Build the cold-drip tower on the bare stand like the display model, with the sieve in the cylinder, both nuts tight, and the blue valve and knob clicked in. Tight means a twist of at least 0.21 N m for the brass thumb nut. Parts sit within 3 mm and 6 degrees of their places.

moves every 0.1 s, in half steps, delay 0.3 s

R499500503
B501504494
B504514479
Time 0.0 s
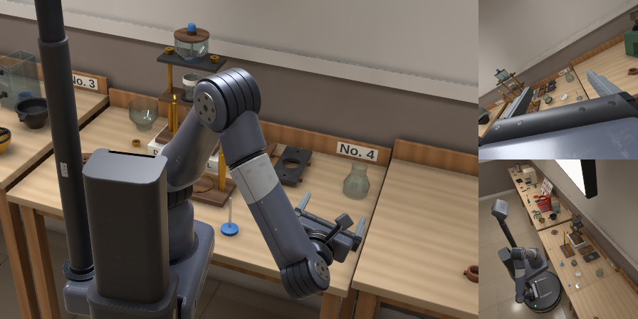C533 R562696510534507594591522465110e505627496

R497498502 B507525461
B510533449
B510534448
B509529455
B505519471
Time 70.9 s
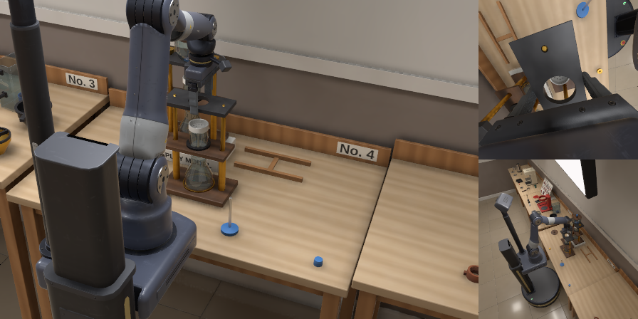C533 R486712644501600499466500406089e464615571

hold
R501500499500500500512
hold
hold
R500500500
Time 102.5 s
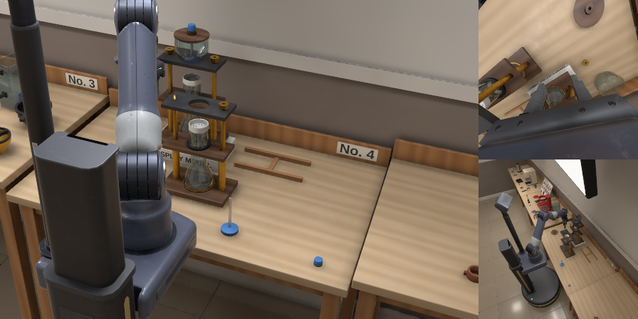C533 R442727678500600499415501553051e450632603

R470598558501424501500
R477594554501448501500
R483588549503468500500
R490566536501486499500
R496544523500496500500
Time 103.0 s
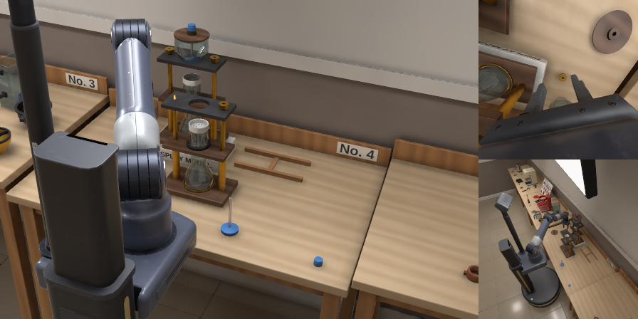C533 R430754695500600499404500471051e443655622

R501522510
R501508501
R501502499
hold
R501498499
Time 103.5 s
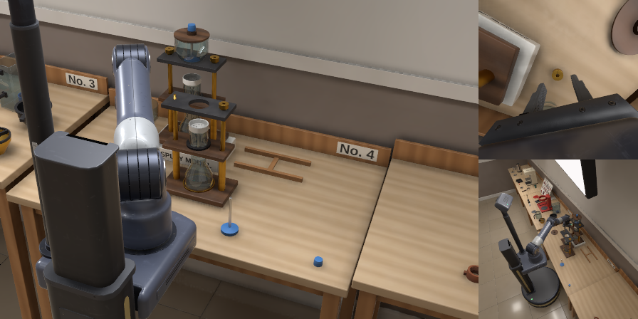C533 R428770704500600499410500457051e441673630

hold
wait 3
R502496496
hold
hold
hold
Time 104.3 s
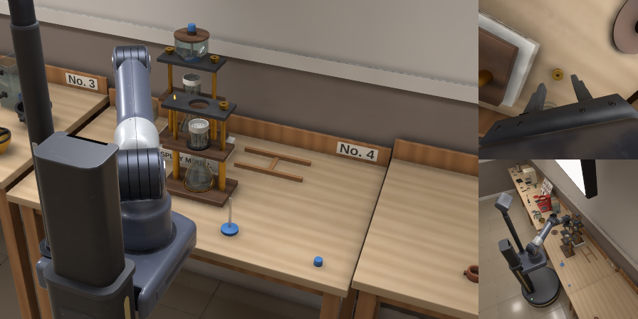C533 R428771704500600499410500457051e441674630

R501508499
R501522499501500499500
R501538499
R500546497
R502542496
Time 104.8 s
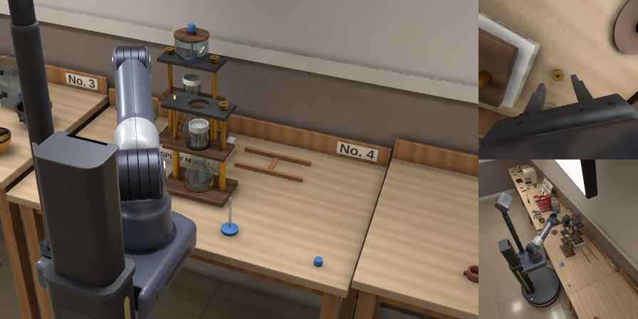C533 R428772704500600499410500457051e441674630

R500530497
R501516499
R501506499
R501500499
hold
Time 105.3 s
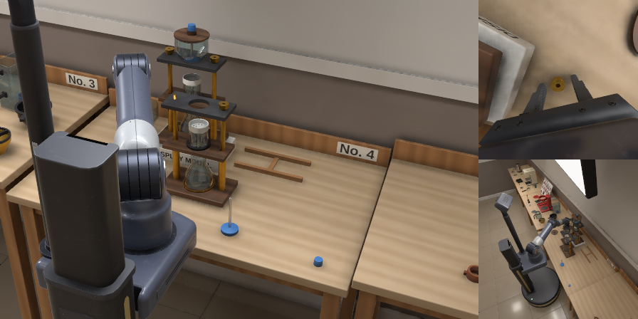C533 R428783704501600500410501457051e440680632

hold
R500498497500500500460
R500498497500500500460
R501498499500500500460
R501498499501500501460
hold
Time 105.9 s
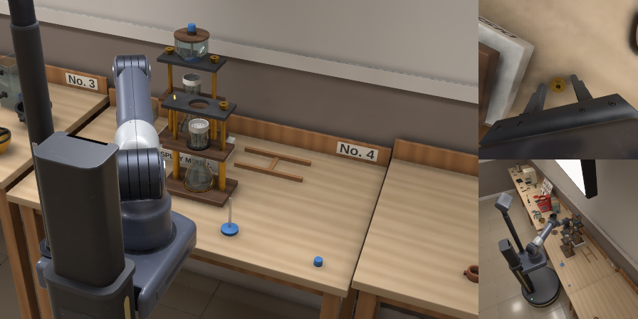C533 R428783704501600500410501457050e440681632

R500498497500500500500
R500496497
R501482499
R501464499
R502432496500498500500
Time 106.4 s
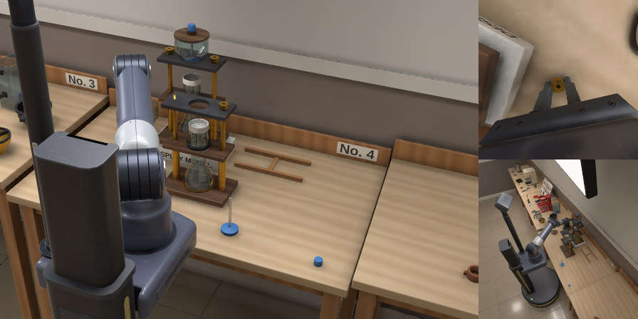C533 R428783704500600500410500457026e440681632

R502406490500492500500
R504386477500474500500
R505380465500454500500
R510382449500430500500
R515390437499410499500
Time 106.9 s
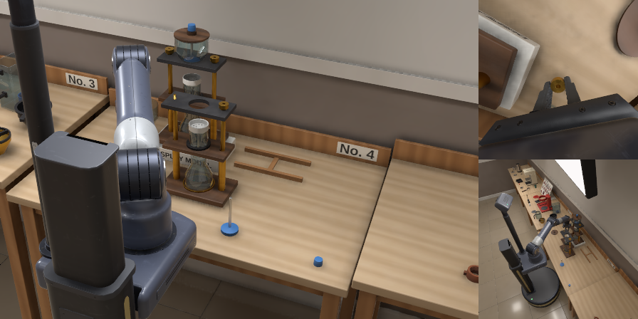C533 R428770703501600500411501455026e441672629

R522392430499402499500
R525392430499400499500
R529390434500400500500
R532392437499402501500
R537392440499404499500
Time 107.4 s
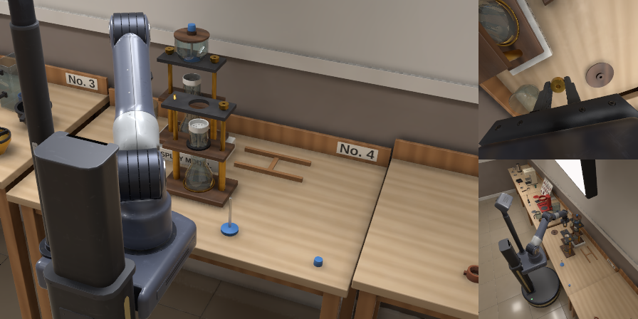C533 R431740690501600501459501409026e444644614

R542392442499404499500
R547394442499406499500
R556400440500410500500
R566414433500418500500
R575434427499430499500
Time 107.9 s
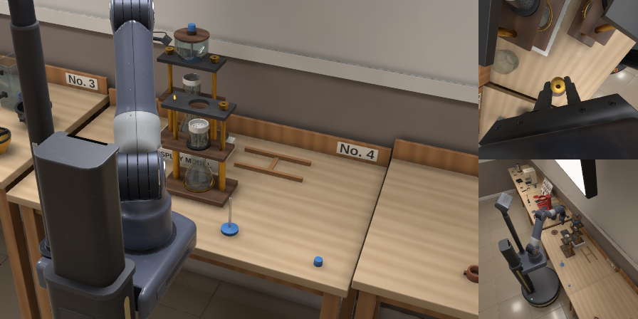C533 R440711673501600500547500412026e450625593

R576470429499456499500
R574504433500480500500
R557524450500496500500
R532528470499504499500
R515520486
